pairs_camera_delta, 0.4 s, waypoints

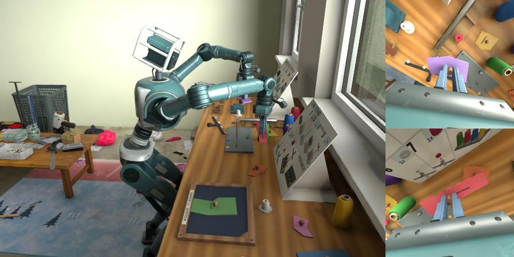R 302 8 1398, 2 93 38, -45 34 -83, 13. L 282 -175 1759, 2 93 37, 33 34 -88, 13. Base. Camera 676, -2 -93 -37

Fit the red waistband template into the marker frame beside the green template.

R: position x=+0 y=+0 z=+0 grip=-13 | L: position x=-3 y=-1 z=-6 rotation rx=-0.1 ry=+0.0 rz=+0.0 grip=-13 | base forward=+0 left=+0 turn_left=+0.0
